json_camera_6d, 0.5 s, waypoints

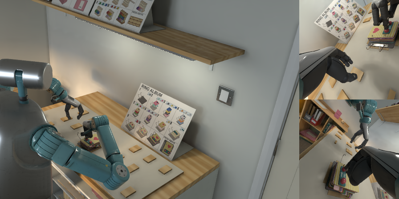R -332 199 1639, -19 77 61, -47 -61 64, 0, tips 21 44 80, 17 49 125, 6 43 74. L -437 101 1780, -8 89 44, -95 6 -29, 34, tips 14 -22 125, 23 -71 126, 7 -72 125. Base. Camera 1005, 8 -89 -44
{"right": {"position": [-0.332, 0.199, 1.639], "rotation": [-0.865, 0.165, -0.473, -0.466, -0.614, 0.637], "gripper": 0.000, "thumb": [0.021, 0.044, 0.080], "index": [0.017, 0.049, 0.125], "middle": [0.006, 0.043, 0.074]}, "left": {"position": [-0.437, 0.101, 1.780], "rotation": [0.287, 0.445, -0.848, -0.955, 0.059, -0.292], "gripper": 0.034, "thumb": [0.014, -0.022, 0.125], "index": [0.023, -0.071, 0.126], "middle": [0.007, -0.072, 0.125]}, "base": [0.000, 0.000, 0.000]}

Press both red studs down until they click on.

{"right": {"position": [-0.330, 0.209, 1.644], "rotation": [-0.866, 0.161, -0.474, -0.467, -0.600, 0.650], "gripper": 0.000, "thumb": [0.022, 0.044, 0.080], "index": [0.017, 0.048, 0.125], "middle": [0.006, 0.043, 0.075]}, "left": {"position": [-0.436, 0.101, 1.781], "rotation": [0.287, 0.445, -0.849, -0.955, 0.058, -0.292], "gripper": 0.034, "thumb": [0.015, -0.022, 0.125], "index": [0.023, -0.071, 0.126], "middle": [0.007, -0.072, 0.125]}, "base": [0.000, 0.000, 0.000]}
